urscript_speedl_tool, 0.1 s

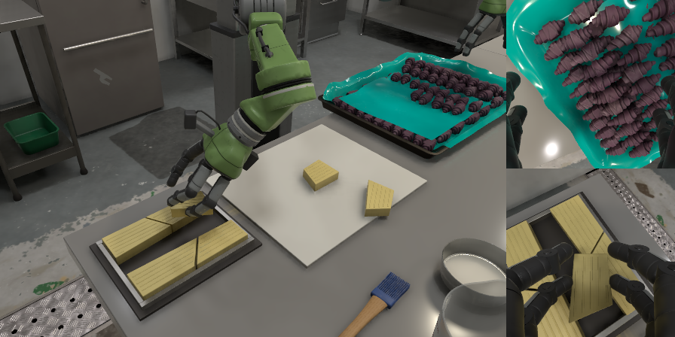R -116 457 539, -66 74 -10, -16 -1 99, 32, tips 18 -24 147, 18 24 147, -18 26 147, -18 -26 147. L 641 409 1106, 1 100 -5, -98 0 -20, 126, tips 18 74 147, 18 -74 147, -18 -74 147, -18 74 147. Base. Camera 546, 0 60 80, 100 -1 0

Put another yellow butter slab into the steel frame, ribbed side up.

speedl(in_tool([0.097, -0.078, 0.114, 0.68, -0.01, -0.78]), a=5) # right
rq_move(190) # right
set_thumb([0.000, 0.000, 0.000]) # right
set_index([0.000, 0.000, 0.000]) # right
set_middle([0.000, -0.010, -0.001]) # right
set_ring([0.000, 0.014, -0.002]) # right
speedl(in_tool([0.000, 0.000, 0.000, 0.00, 0.00, 0.00]), a=5) # left
rq_move(0) # left
set_thumb([0.000, 0.000, 0.000]) # left
set_index([0.000, 0.000, 0.000]) # left
set_middle([0.000, 0.000, 0.000]) # left
set_ring([0.000, 0.000, 0.000]) # left
set_base([0.000, 0.000, 0.00])
